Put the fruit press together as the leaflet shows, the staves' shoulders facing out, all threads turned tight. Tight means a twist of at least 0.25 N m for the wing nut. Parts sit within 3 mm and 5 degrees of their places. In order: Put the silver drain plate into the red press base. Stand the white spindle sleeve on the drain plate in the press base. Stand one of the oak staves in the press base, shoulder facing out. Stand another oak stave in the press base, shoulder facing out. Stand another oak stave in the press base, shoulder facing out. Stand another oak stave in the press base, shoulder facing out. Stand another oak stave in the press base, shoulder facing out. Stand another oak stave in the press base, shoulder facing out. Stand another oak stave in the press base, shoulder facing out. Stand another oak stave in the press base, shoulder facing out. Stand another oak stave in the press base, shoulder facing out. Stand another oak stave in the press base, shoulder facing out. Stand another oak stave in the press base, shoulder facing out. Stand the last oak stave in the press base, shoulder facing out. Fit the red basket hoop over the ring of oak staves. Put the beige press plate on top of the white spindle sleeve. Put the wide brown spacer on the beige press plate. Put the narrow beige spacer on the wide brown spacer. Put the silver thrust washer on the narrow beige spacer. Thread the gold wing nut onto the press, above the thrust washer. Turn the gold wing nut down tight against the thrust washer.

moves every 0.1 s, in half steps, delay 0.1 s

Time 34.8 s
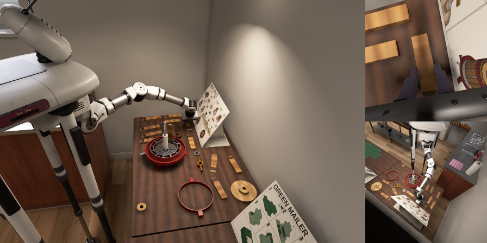C535 R514737583492590542598500518032e439648533

R494432494491498500500
R485428482478494502500
R460426462456488505500
R439424437435486505500
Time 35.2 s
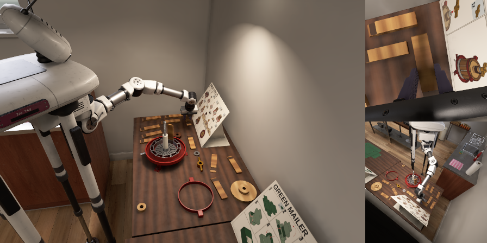C535 R511723581491594533598503520032e436641535

R418426421419486501500
R409430408413488496500
R406434402410490489500
R408436399408494484500
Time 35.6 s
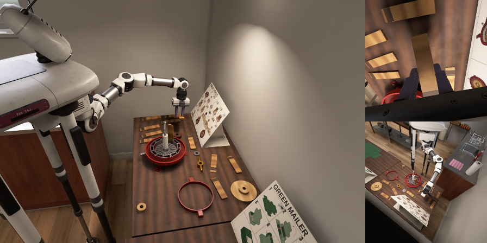C535 R495709564491597478596514524032e421637542

R409438395408496476500
R416444392412498469500
R434454393421500465500
R456466398433500465500
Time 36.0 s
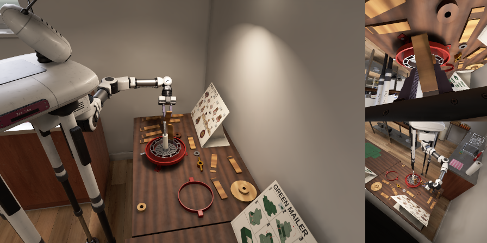C535 R477697542508567427598510519032e395647548

R479484413454500477500
R496500429475500488500
R507510438491500495500
R508516445
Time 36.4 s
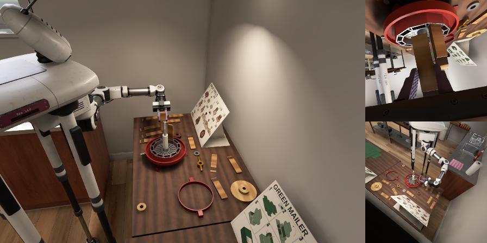C535 R474695526516543411598500517032e381661547

R504522463
R502526483
R502518496
hold
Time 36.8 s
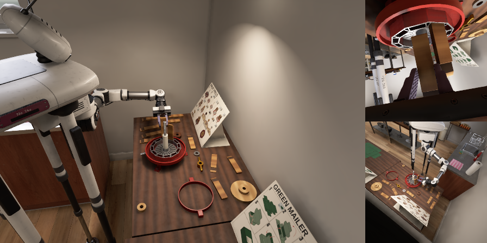C535 R475699519516543411598500518032e379664547

hold
hold
R498506499
R498514499
R500524500
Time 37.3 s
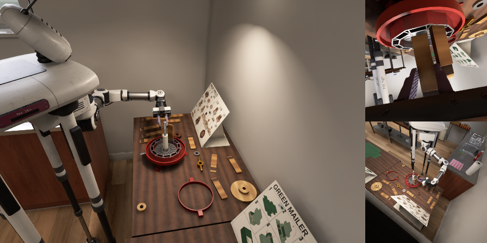C535 R475700519516543411598500518032e380664547

R500530500
R500534500
R500534500
R500528500
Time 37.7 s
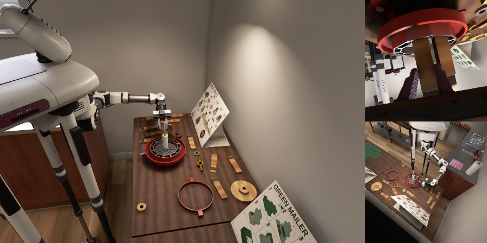C535 R475706519516543411598500517032e380667546

R500522500
R500512500
hold
hold
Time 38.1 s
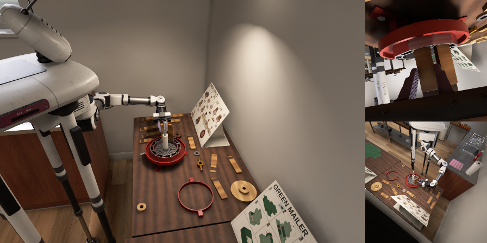C535 R475710519516543411598500518032e380669546

R500500500500500500510
R500500500500500500504
R501500503
R498494515
R495486529
R494480536
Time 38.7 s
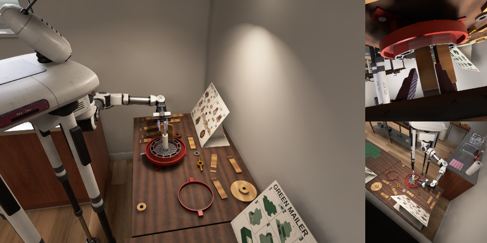C535 R475709521516543411598500518036e381669546

R494476536
R493474537505502496500
R491472541510502490500
R486474559528508474500
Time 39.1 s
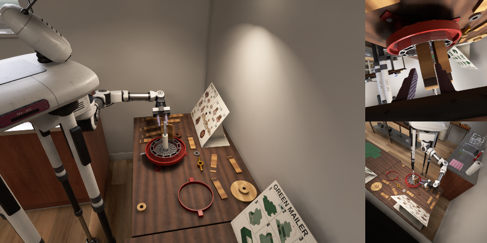C535 R473704529516544412599497517036e381666547

R478476581543512460508
R469480602557520451500
R460490613563526448500
R457498620567534453500
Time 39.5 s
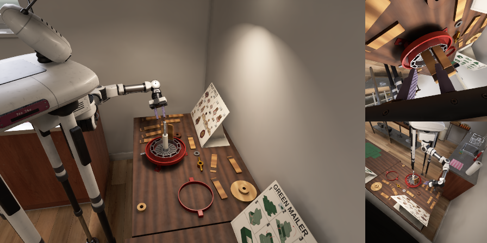C535 R468700546523565427594467500039e376660547

R453506622569538458500
R451516622569544465500
R448524622569548470500
R448536620570552477500
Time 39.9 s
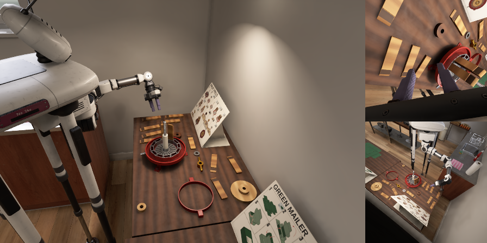C535 R458701571528586457576453455044e368655546

R448546615569554483500
R453562602568554492500
R459574587564554499500
R472576560551546503500
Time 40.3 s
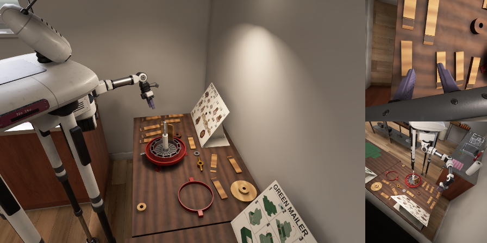C535 R448712594527596491546479414044e361655544

R483570534537534504500
R493558512520518502500
R498542504509506500500
R500524500
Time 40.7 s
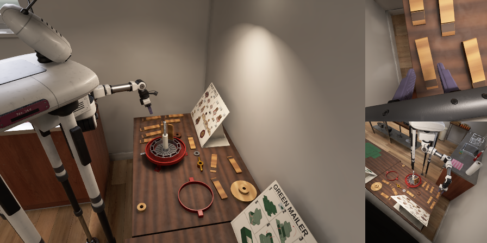C535 R444725600525597507527500404044e358660543

R501508498500500500500
hold
hold
R500520500
R500540500
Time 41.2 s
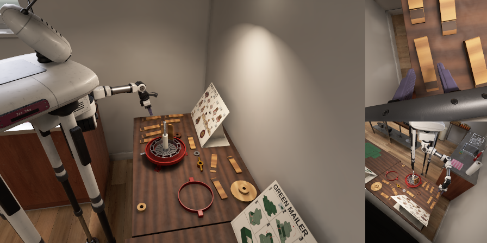C535 R444726600525597508526501404044e358661542

R500550500
R500544500
R500532500
R500518500500500500460
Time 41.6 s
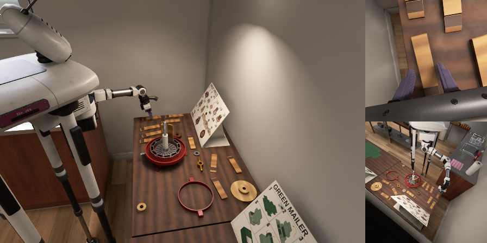C535 R444735600525597507527501404044e359665542

R500508500500500500460
R500504500500500500460
hold
R500500500500500500462
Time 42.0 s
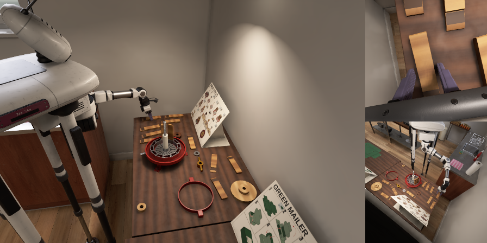C535 R444738600525597507526501404038e359666542

hold
hold
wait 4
R500476500
R501450498498498499500
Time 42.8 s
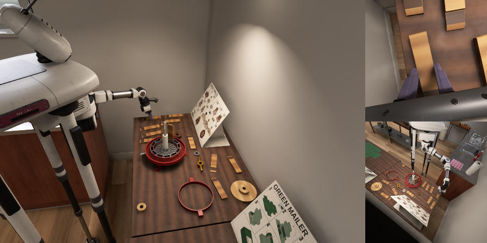C535 R444738600524597507527501404032e359666542

R502430492493492496500
R505426478482484492500
R510420449461468488500
R515420419442452484500
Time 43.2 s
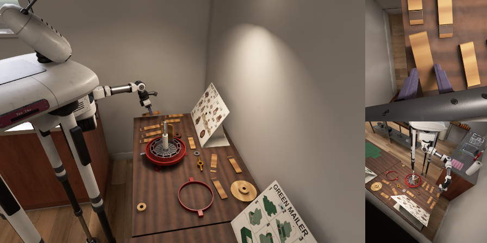C535 R445723597528596501534491406032e357661542

R519428396430444486500
R523438385424442492500
R525448381420444499500
R525456381419446506500
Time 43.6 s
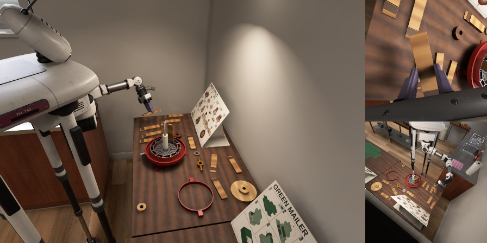C535 R449709576541586470563449441032e353661540

R519462383420450513500
R518466384420452517500
R516468388419454522500
R514470391417456525500
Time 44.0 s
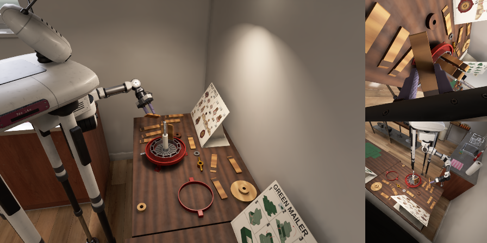C535 R453702552550566444580439500032e349666537

R511470397417458530500
R511472401418462532500
R513478411423468533500
R518484423432472529500
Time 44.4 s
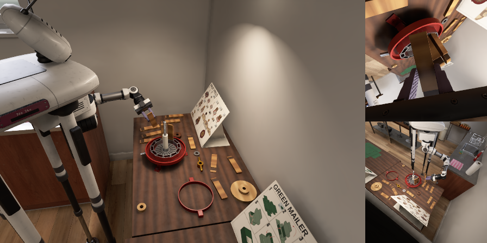C535 R456696532558540429581472551032e342670533

R524494436453482520500
R530502446475492512500
R533510452491498504500
R534514459e516518504
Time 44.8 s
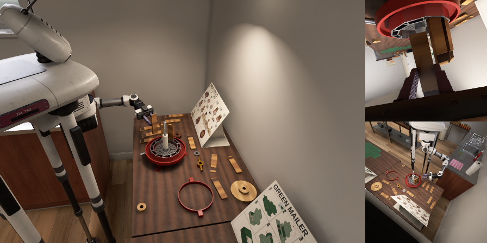C535 R461695519562527426577499564032e340673531

R524522472
R512526486
R502518496
hold
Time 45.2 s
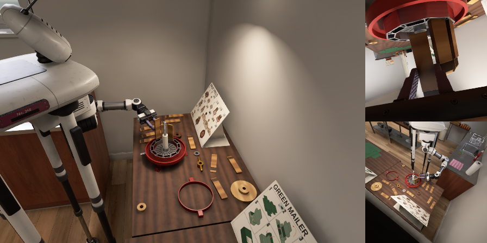C535 R465699514562526426577499564032e343677531

hold
R500500500
R500502500
R500508500
R500514500
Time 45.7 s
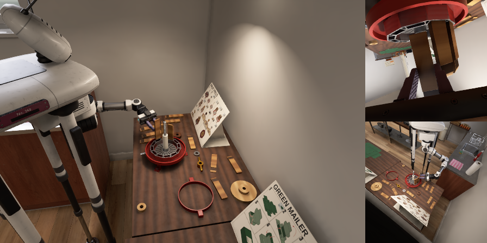C535 R465700514562526426577499564032e343677531

R500524500
R500530500
R500534500
R500534500501498503500
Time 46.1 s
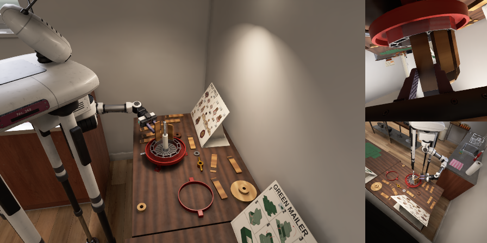C535 R465705514562526426577499564032e344679530

R500530500
R500522500500500500500
R500512500
hold
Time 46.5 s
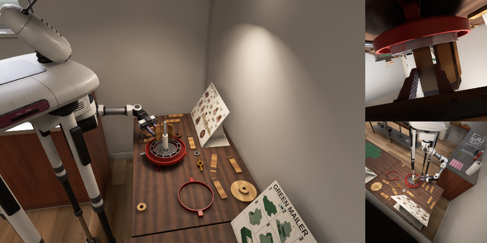C535 R465710514562527426576500564032e344681530

hold
R500502500502500501510
R500502500500500500504
R494498506
R485490519
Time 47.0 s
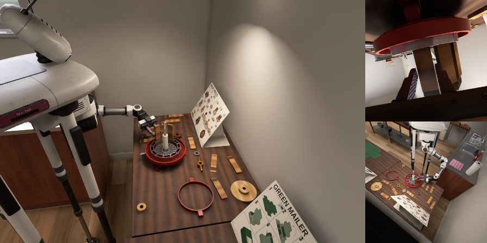C535 R465710514562526426577500564041e344681530

R477480529
R475476529
R478472531504502500500
R481470538511502497500
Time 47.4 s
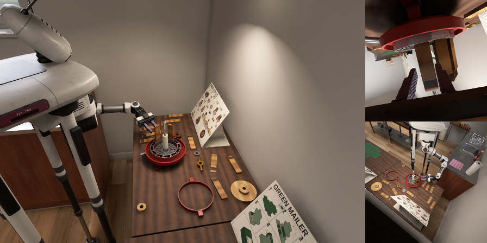C535 R461707519562526426576499564036e342679529

R490470556528508490508
R499470584551516482500e525460530
R513470608569526479500e549454543
R525476621576532478500e566446550
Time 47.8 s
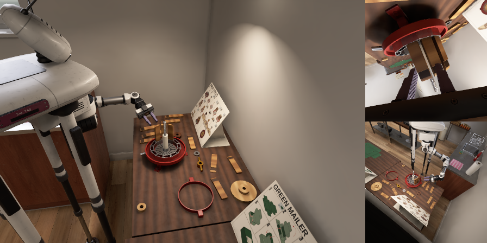C535 R459700533559540430580477555036e343672533

R534482624579538477500
R539488624578544479500
R543494624577548481500
R546502624576552483500
